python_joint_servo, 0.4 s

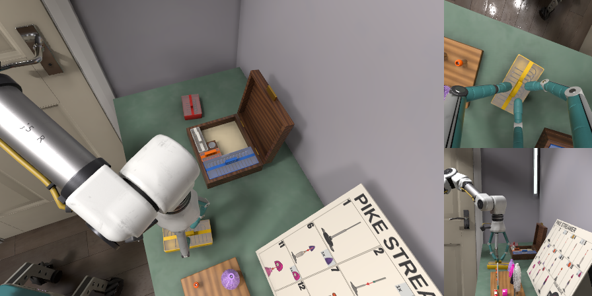R joints 142 2 96 122 59 65 44, 346 -587 48, 0 0 -100, 93 36 0, 25, tips 0 -19 199, 17 10 199, -16 9 199. Torso joints 175. Base. Camera 206 -689 645, 52 9 -85, 19 -98 1
arm.servo_j([2.485, 0.027, 1.680, 2.137, 1.032, 1.135, 0.763])
arm.gripper.move(0.025)
arm.move_thumb(0.000, -0.019, 0.199)
arm.move_index(0.017, 0.010, 0.199)
arm.move_middle(-0.016, 0.009, 0.199)
torso.move(0.175)
base.move(0.000, 0.000, 0.000)

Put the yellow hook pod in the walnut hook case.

arm.servo_j([2.474, 0.035, 1.704, 2.149, 1.060, 1.112, 0.755])
arm.move_thumb(0.000, -0.018, 0.199)
arm.move_index(0.016, 0.010, 0.199)
arm.move_middle(-0.016, 0.010, 0.199)
